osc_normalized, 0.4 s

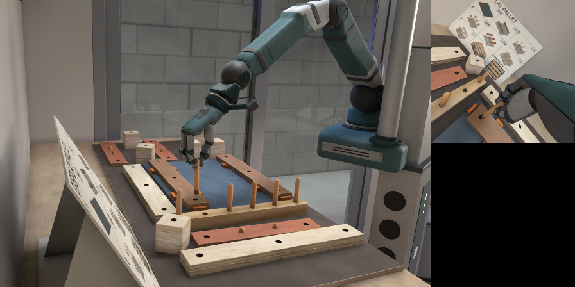R 250 625 139, 0 0 -100, 31 95 0, 2, tips 15 38 124, 24 58 125, 7 52 124. Base. Camera -357 1334 414, 60 -77 -24, -78 -62 5

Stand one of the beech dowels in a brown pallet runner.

[0.000, -0.006, -0.006, 0.000, 0.000, 0.000, 1.00, 0.000, 0.000, 0.000, 0.002, -0.006, 0.000, 0.000, 0.000, 0.000, 0.000, 0.000, 0.000]
